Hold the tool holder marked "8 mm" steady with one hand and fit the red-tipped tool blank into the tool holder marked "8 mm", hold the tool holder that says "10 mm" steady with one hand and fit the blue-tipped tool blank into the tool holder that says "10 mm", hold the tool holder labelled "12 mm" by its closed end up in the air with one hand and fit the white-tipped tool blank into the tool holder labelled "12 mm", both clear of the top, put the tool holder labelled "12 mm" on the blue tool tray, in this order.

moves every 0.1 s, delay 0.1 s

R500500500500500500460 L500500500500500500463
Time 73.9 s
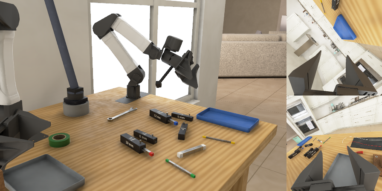C517 R446564386597525492490505401075 L553565513564528429543564564075

R504501504499498502460 L502500497502502500500
R510503510498494504468 L504500493505504500500
R517505517496489508500 L507499485510508500500
R524507523494485511500 L508498477514513500500
R529508524490482515500 L508498468519518499500
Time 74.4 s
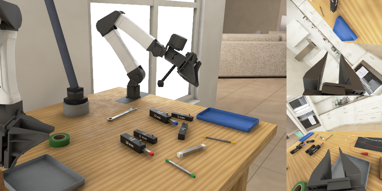C517 R451565391595531500500501400028 L555565509559535427548558566038

R531510521486479517500 L507500462523522498500
R527512514483478518500 L503503459524525497500
R524515509481476519500 L499506458524526496500
R520516506481476518500 L494508460523526496500
R518514506481476515500 L490508464521526495500
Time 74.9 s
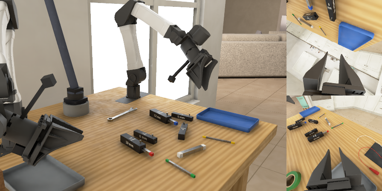C517 R465570398578560520538480410028 L557566491532561427575531558038

R518513507481476514500 L488509466520527495500
R520513508480474514500 L485510466520529495500
R520513507479473514500 L483511465519530495500
R520512507478473513500 L480512466518530494500
R520510508478473512500 L476513468518530494500
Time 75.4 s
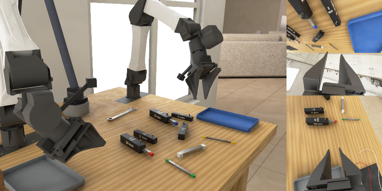C517 R475576400552582522575467443028 L550570474506581442597509523038

R520508509478473511500 L473512471517530495500
R521506508478473510500 L474510475515528495500
R522504509479474509500 L478508482512523496500
R523503510479474508500 L484506488508516498500
R525502512479474508500 L491504493505509499500
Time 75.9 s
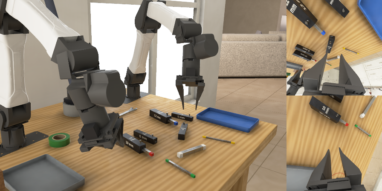C517 R486579404531595507595470494028 L539575462492593464598500479038

R526500514477474508500 L495502496502505499500
R527498515477473507500
R527496517477473506500
R527496519478475505500 L501502500501500500500
R524497520481478504500
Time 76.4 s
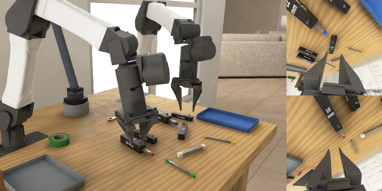C517 R499579411523595481589488544028 L537575461491594467596500473038

R521499519483481503500 L499501499
R515503514488487502500
R508507508493493502500
R504508504497496501500
R502505502
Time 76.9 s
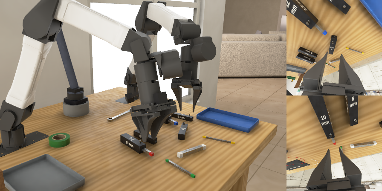C517 R507580418524591466576503564028 L537576460490594467596500473038

hold
R500502499
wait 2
R499506500500499500500
R498512499501499500500
R497520500502499500500
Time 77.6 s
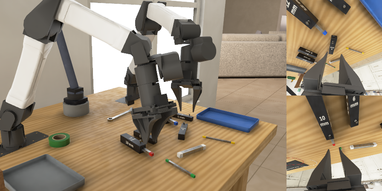C517 R507581418526591467576503565028 L537576460490594467596500473038

R498523499502499500500
R499521498
R499515499
R499508499
R499504499
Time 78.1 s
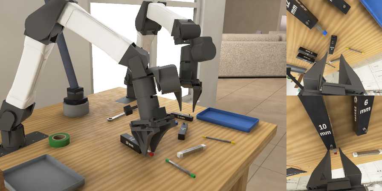C517 R506589418526591469575501566028 L537576460490594467596500473038

hold
R499503500500500501472
hold
hold
hold
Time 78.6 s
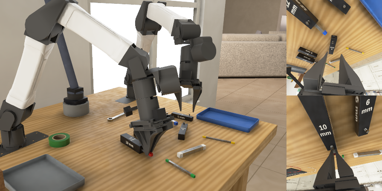C517 R506590418526591469575501566007 L537576460490594467596500473038

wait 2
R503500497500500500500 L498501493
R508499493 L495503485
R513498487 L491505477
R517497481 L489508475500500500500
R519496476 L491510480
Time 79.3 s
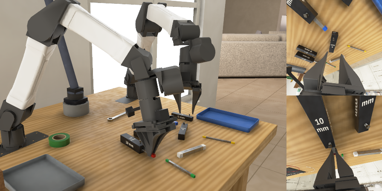C517 R509590416526591469575502566007 L535576455491594467596500473038

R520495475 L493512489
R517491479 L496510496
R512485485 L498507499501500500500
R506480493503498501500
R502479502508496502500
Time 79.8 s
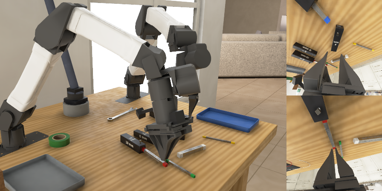C517 R517586405526591469575501566001 L533580450491594467596500473038

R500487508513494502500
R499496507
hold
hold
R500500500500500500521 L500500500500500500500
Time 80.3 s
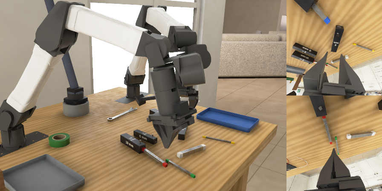C517 R517580407527595482571493570000 L533580450490594467596500473038

hold
hold
hold
R500500500500500500479
R498503501499501501500 L500504500501500501500
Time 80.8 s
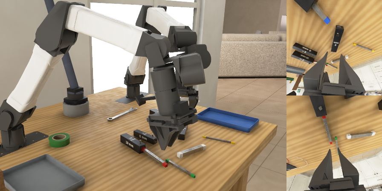C517 R517580407527595482571493570021 L533580450490594467596500473038

R494506503498502503500 L501510500501499502500
R492512503497503505500 L500517500502499503500
R493517503496503504500 L501523501502499503500
R495521502497502503500 L501524502
R497523501 L500522502
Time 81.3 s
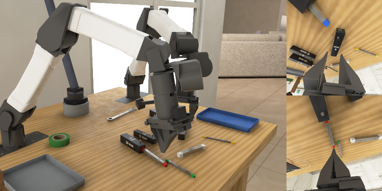C517 R515584408522595477574500568000 L533587450488594469596504474038

R499519500 L500516501501499501500
R499515500 L501510501
R499511500
hold
L500503501500500501462
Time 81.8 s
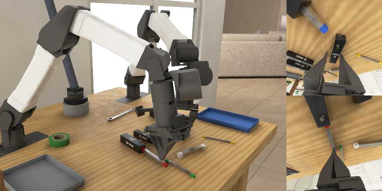C517 R515589409521595476574501568000 L533591451488594470597504475038

R499511500
hold
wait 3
R500505499499500500500
R501499498499500500521
R501496497499501499500
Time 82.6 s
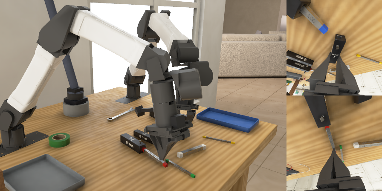C517 R515589409521595476574501568000 L533591451487594469597505474021

R502495499
hold
R503497499
R502503499499500500500
R501508498
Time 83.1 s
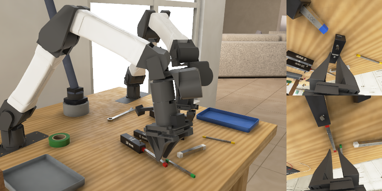C517 R515588408521595476574501567021 L533591451487594469597505474021

R500511498
R500511500500500501500
hold
hold
hold
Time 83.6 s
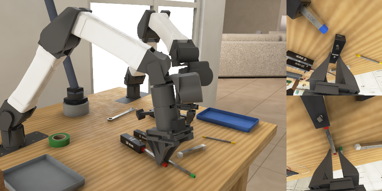C517 R515591408521595475574501567021 L533591451487594469597505474021

R499503500500500500479
hold
hold
R500503500
hold
hold
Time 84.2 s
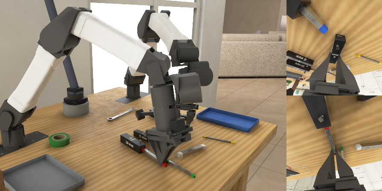C517 R515591408521595475574502567007 L533591451487594469597505474021

R501502501 L501493499499500500500
L502482497498500499500
L500469494497501499500
R502501499 L497457490494503498500
R503500497 L490451488492507496500
R504498494 L479452488490512495500
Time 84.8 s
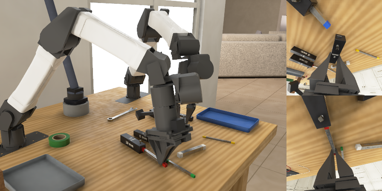C517 R515591407520595475574502567007 L532584450486594469596505472021

R506495490 L468459489489517495500
R507492489 L462466490488520495500
R507485492 L457471493488522494500
R506478497502499500500 L455472494487523493500
R505475506506496500500 L454471497485525493500
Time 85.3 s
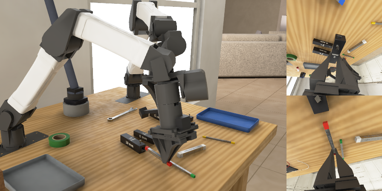C517 R517587404521595475574501567007 L514571448482591462582493444021

R503478515511492499500 L454471498484525494500
R502487526518488499500 L458474498483525494500
R502494534524484498500 L462478496483525493500
R503494540527482496500 L469482491482525493500
R503490541528481494500 L476485486482525493500
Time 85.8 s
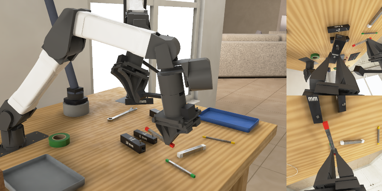C517 R519580415525597506560480577007 L493564449472585454551473418021

R503486541530481492500 L479486481481525493500
R501484538529483491500 L482486480480524493500
R497483534527486491500 L481485479479524493500
R494483528523488493500 L480484480478524493500
R492486519516492495500 L480482480479523494500
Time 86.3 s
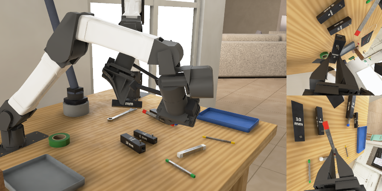C517 R520573433529578556532437571007 L484565445461578451512451414021

R492487512510495495500 L483481483480520495500
R492491507 L487480485482515496500
R493494503 L490481487485510497500
R496495501 L493481487488506498500
R498495501 L495480488
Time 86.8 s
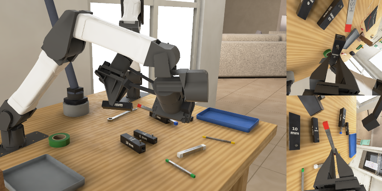C517 R516570437528570566525429565007 L477565442453572450488438422021

R499495500
hold
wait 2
R495497503502500498500
R491498504502499497500
R488498505502499498500 L499480489
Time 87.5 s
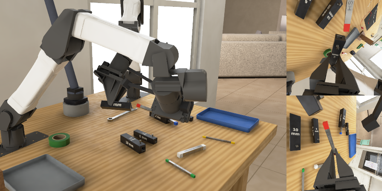C517 R516570438529569566525428565007 L477565442453572450487438423021

R489497504 L500480488491501499500
R490499503502500501500 L501478487490501498500
R490502503502500502500 L505476486489499498500
R491504503501499503500 L504475485
R491505502501499502500 L504475484488500498500
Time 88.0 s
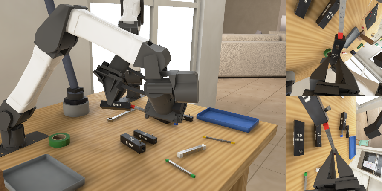C517 R512572439529569567523427565007 L477565442453572449487438423021

R493501501500500499500 L505474483487500497500
R492498503500501496500 L507474482
R494493501499502492500
R494490503499501489500 L508474482488499497500
R494487502499501487500 L509475483
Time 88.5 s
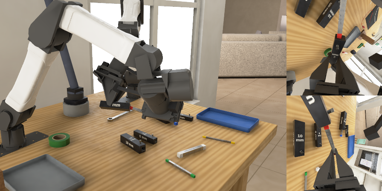C517 R511571439536567566519426565007 L477565442452572450487438423021

R492485503500500488500 L509476483489498496500
R490487503500500492500 L507477484489499497500
R489491503501500496500 L504478485490500498500
R490493503501500497500 L501479487490500499500
R491494502500500497500 L500479487491501500500
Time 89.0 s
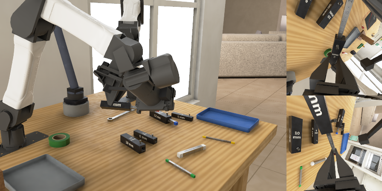C517 R509566439549561563506426567007 L477565442453573450487438423021

hold
L499480488
hold
hold
R493496502 L501481487
R486496504501500500500 L501481487
